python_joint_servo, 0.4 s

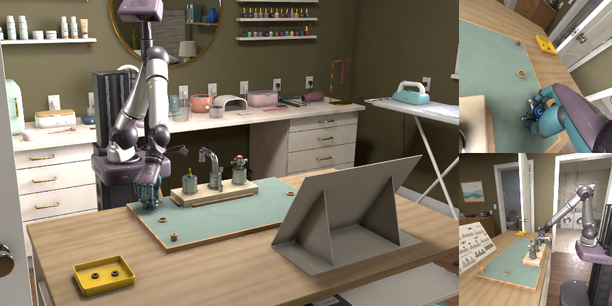R joints -47 26 -49 119 -23 18 69, 498 -35 33, 0 0 -100, 73 -68 0, 26, tips 15 26 125, 24 66 125, 6 67 125, -10 40 66, -22 39 60. Torso joints 574. Base. Camera 2002 -533 674, -85 45 -28, 47 89 1
arm.servo_j([-0.819, 0.457, -0.860, 2.085, -0.407, 0.320, 1.205])
arm.gripper.move(0.026)
arm.move_thumb(0.015, 0.026, 0.125)
arm.move_index(0.024, 0.066, 0.125)
arm.move_middle(0.006, 0.067, 0.125)
arm.move_ring(-0.010, 0.040, 0.066)
arm.move_little(-0.022, 0.039, 0.060)
torso.move(0.574)
base.move(0.000, 0.000, 0.000)

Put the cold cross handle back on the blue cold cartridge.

arm.servo_j([-0.818, 0.458, -0.859, 2.084, -0.407, 0.319, 1.205])
arm.gripper.move(0.020)
arm.move_thumb(0.014, 0.026, 0.125)
arm.move_index(0.023, 0.064, 0.125)
arm.move_middle(0.006, 0.060, 0.125)
arm.move_ring(-0.010, 0.039, 0.066)
arm.move_little(-0.021, 0.039, 0.060)
